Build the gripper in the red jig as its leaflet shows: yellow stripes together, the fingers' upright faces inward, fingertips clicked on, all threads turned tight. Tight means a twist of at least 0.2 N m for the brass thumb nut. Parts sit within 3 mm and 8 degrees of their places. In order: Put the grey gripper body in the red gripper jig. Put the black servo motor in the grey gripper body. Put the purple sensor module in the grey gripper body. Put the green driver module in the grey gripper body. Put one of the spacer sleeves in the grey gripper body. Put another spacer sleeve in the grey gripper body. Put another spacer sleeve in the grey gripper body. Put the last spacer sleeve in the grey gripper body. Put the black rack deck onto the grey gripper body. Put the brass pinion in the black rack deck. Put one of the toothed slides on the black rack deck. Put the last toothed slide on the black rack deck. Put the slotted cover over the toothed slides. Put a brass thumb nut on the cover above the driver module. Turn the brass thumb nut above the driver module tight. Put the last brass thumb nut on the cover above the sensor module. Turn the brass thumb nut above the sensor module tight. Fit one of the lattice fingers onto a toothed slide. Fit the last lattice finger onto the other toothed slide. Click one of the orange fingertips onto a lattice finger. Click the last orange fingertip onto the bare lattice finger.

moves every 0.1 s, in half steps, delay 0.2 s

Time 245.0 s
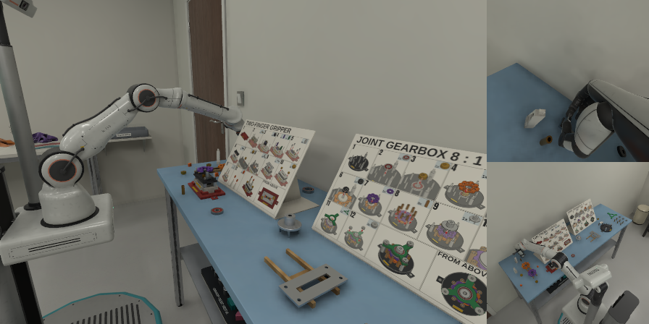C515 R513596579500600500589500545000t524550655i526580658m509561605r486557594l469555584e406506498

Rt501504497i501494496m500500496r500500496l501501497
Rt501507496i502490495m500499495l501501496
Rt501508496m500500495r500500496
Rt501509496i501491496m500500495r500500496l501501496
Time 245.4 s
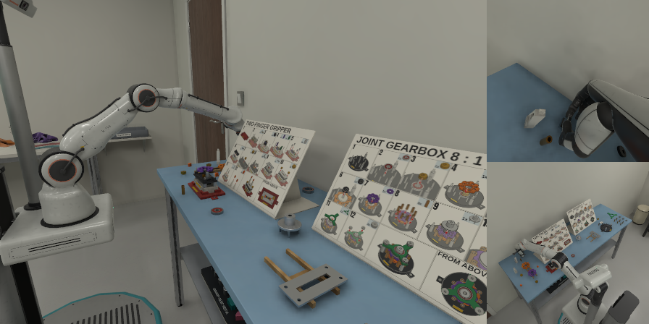C515 R513596579499600500589500545000t524551655i526579657m509562604r486557593l470556584e406506498

Rm500500495r500500496
Rm500500496r499500496l501501497
Rm500500496r499501496l500501497
R497496497m500500496r500501496l500501497
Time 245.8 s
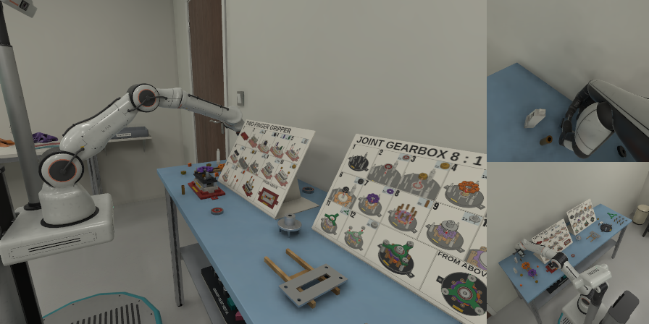C515 R513596579500600500589500545000t524552654i526577657m509561596r487557587l470557578e406506498

R497482497m500500496r500501496l500501497
R499466498m500501497r500501497l500501497
R499450498
R499442498m500502498r499502498
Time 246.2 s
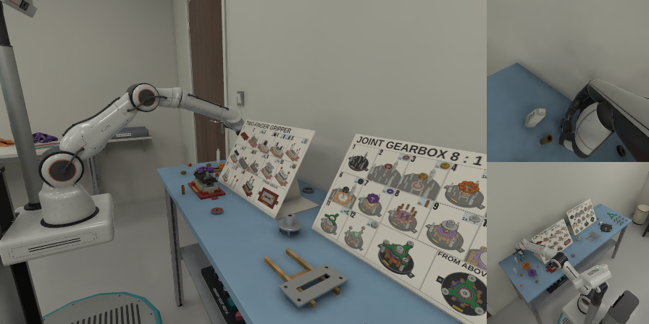C515 R512595579499600500589500545000t524552654i526577657m509561592r486558583l470559575e405505497

R499436498
R499430498
R499416498t502509496r500502499
R497406497
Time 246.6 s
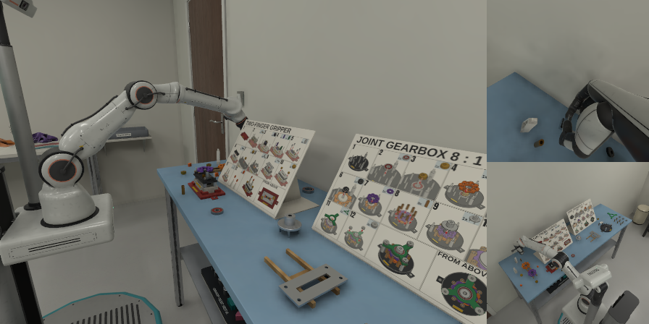C515 R513581579500600500589500545000t524552654i526577657m509564589r486559580l469559573e404503496

R497398497
R498400499
R499404498
R497412497
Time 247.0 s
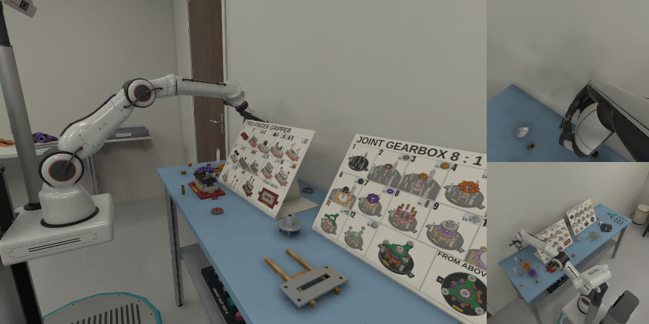C515 R513564579500600500589500545000t524552654i526577657m509564589r486561579l469559572e403502496

R491428490
R484444482
R470460467500502500500
R458468454
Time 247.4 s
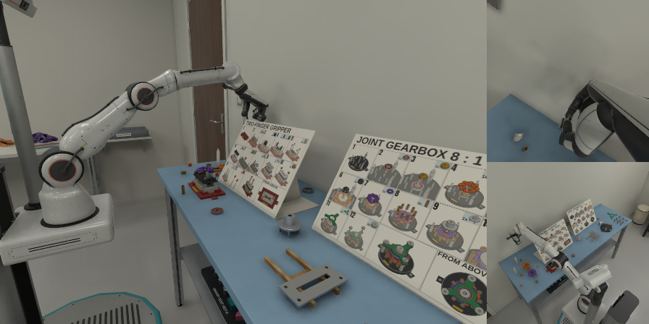C515 R512545579500600500589500545000t524552654i526577657m509564589r486561579l469559572e405504497

R447472444500502500500
R438480437500502500500
R429486427498504501500
R421492414
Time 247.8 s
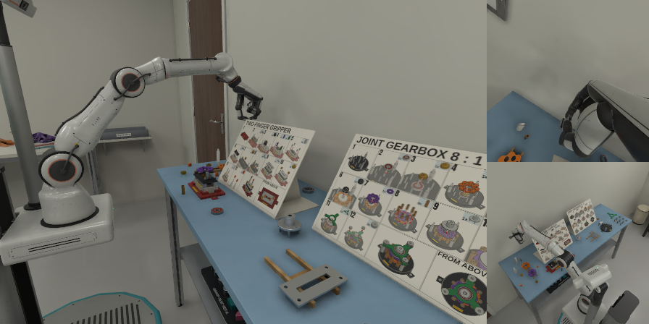C515 R503538568500600501590499543000t524552654i526577657m509564589r486561579l469559572e390486485

R417500407498502501500
R418510403498502501500
R420520400498500501500
R425534399498500501500
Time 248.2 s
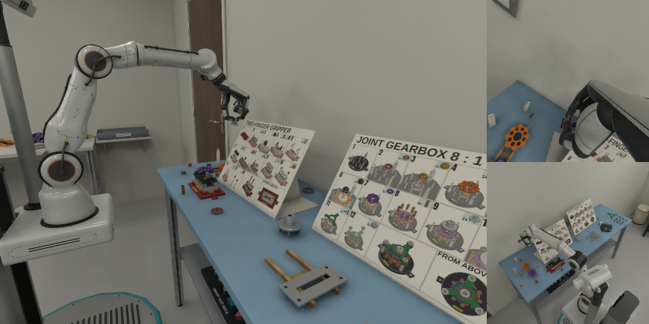C515 R488537553501600501591498542000t524552654i526577657m509564589r486561579l469559572e375476473

R431546397
R435554396
R438558399499500502500
R445568408
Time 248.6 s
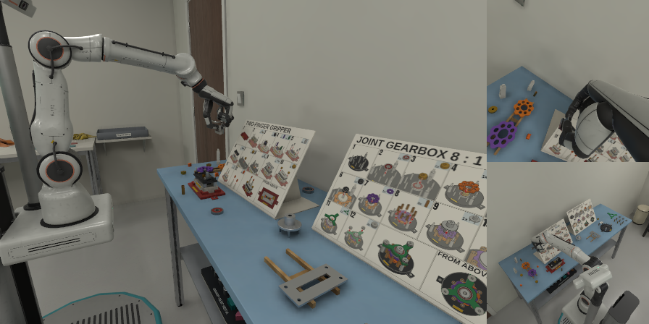C515 R470545528503600501591497541000t524552654i526577657m509564589r486561579l469559572e349470454

R452578418499502502500
R463588438
R479588462
R491576482
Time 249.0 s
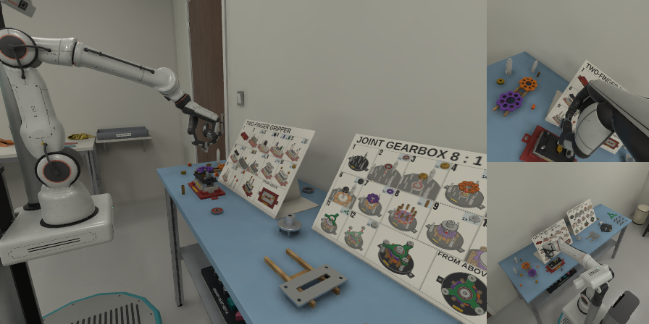C515 R459561509503600502591497541000t524552654i526577657m509564589r486561579l469559572e337471449

R498556492
R499530496
R499512498
hold
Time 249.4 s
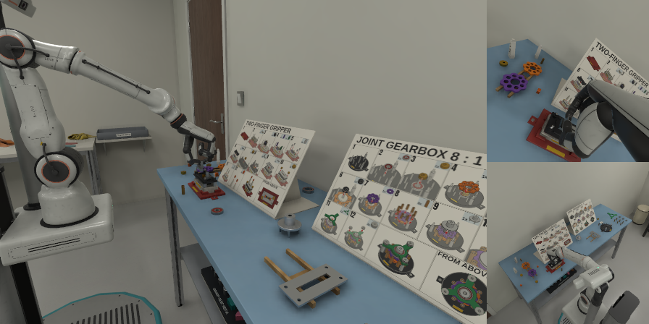C515 R457576505502600501591498541000t524552654i526577657m509564589r486561579l469559572e339471450

hold
hold
hold
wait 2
R500500500
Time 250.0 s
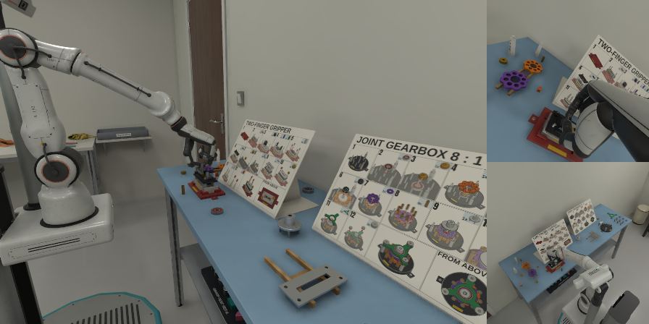C515 R457577505502600501591498541000t524552654i526577657m509564589r486561579l469559572e340471450

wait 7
R500500500499500498500
hold
R498502501499502496500
R498504501
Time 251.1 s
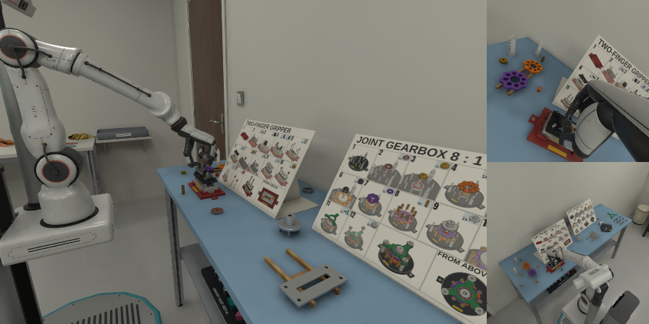C515 R457577505503600501591497541000t524552654i526577657m509564589r486561579l469559572e340471450

R498504501498500499500
R499504498
R499504498
R499504498t503509496
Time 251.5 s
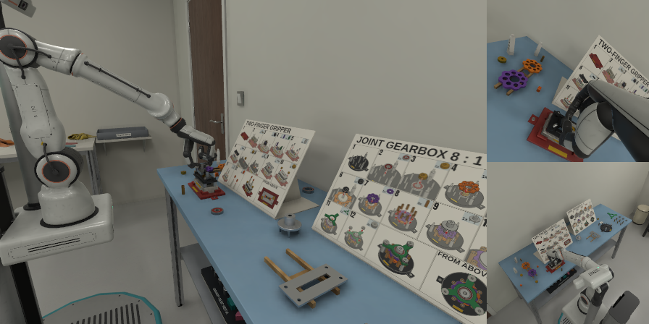C515 R457578505504600500592496540000t524552654i526577657m509564589r486561579l469559572e340471450

R500504500
R500504500
R500502500
R502502499
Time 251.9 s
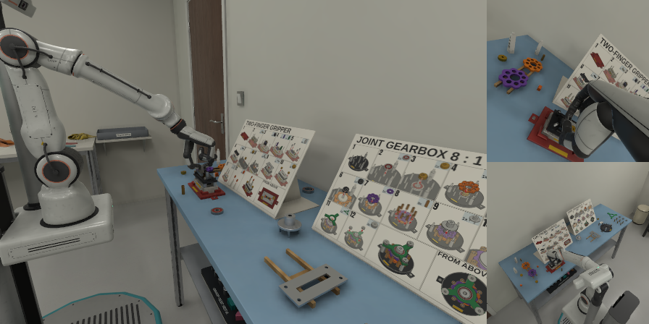C515 R457579505504600499592496540000t525552654i526577657m509564589r486561579l469559572e340471450

R502502499
R502502499
R500502500
R500504500
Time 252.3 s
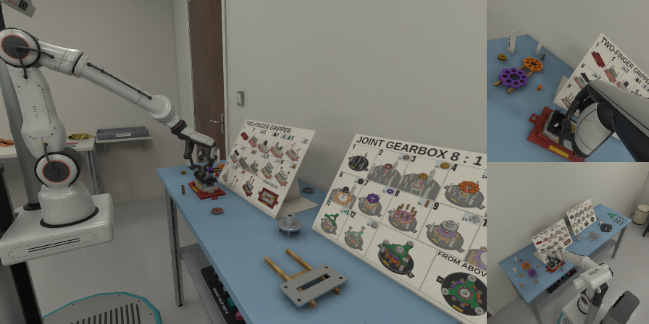C515 R457580506504600499592496540000t525552654i526577657m509564589r486561579l469559572e341471451

R499504498
R499506498
R498504499
R498502499
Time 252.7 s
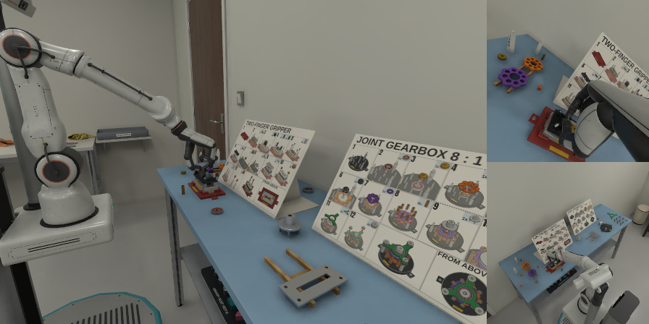C515 R457581506504600499592496540000t525552654i526577657m509564589r486561579l469559572e342471451

R499502498
hold
hold
R500498500
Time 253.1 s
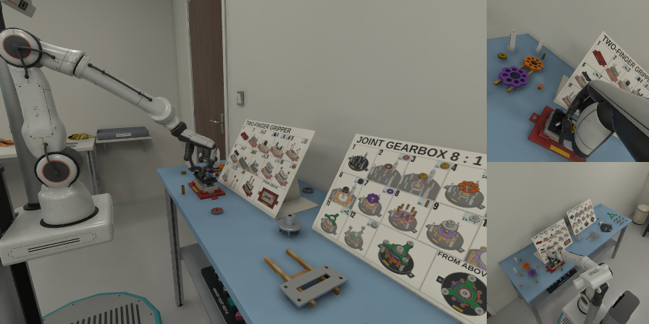C515 R457582506504600499592496540000t525552654i526577657m509564589r486561579l469559572e342471451

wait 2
R499500498
Rt501505498i501495497
R499502498t500501500i500499500
Rt500499500i500501500
Rt500498500i500501500
Rt500498500i500502500
Rt500497500i499502500
